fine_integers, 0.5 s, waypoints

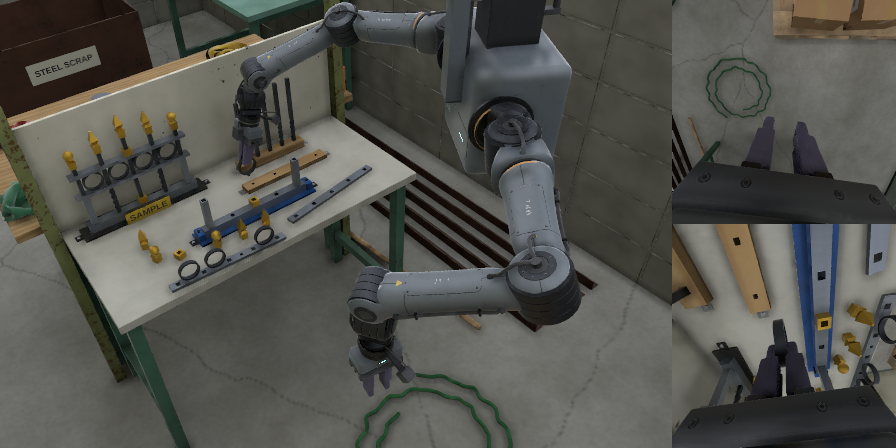R 638 -395 153, 22 13 -97, -53 85 -1, 12. L 331 473 175, 0 0 -100, 92 38 0, 26. Base. Camera 411 1201 1260, -2 -75 -66, -100 7 -5
63844,-39543,15340,-8029,27748,977,1150,33110,47335,17481,17437,26123,-69,2648,0,0,0

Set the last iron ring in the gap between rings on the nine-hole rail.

64477,-23612,17807,-7757,27828,1043,0,33135,47376,17501,17449,26126,-37,2648,2,-4,-3
